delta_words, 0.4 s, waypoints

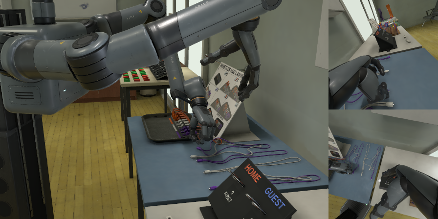R 146 173 824, -57 75 35, 79 61 0, 96, tips 17 -13 122, 29 106 123, 6 107 125, -18 107 121. L 113 481 1129, -23 95 -21, -52 6 85, 8, tips 17 -29 108, 25 -64 109, 6 -43 75, -13 -40 67. Base. Camera 558, 0 30 95, 100 1 0

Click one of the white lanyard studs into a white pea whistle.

R up 1 tipaway 0t500500500i500500500m500500500r500500500 L right 21 down 30 near 54 tipaway 4 cw 5 tipleft 12 open 1t501500500i500500500m500500500r500500499 B500500500
